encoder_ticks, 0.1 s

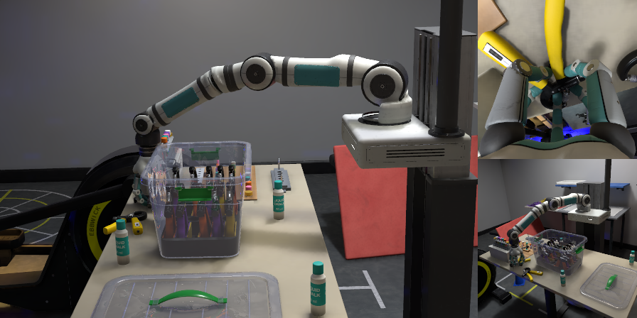R joints 17 79 40 0 61 -28, 755 -217 19, 0 0 -100, 98 18 0, 38, tips 0 -27 144, 30 -8 145, 19 23 145, -14 20 143, -33 -11 146. Torso joints 691. Base. Camera 449 1919 718, 1 -97 -26, -100 0 -3
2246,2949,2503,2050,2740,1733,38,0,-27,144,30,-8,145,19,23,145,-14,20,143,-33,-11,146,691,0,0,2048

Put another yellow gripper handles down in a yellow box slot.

2247,2907,2535,2050,2750,1734,22,0,-26,143,22,-7,142,12,17,142,-13,18,142,-20,-7,142,691,0,0,2048
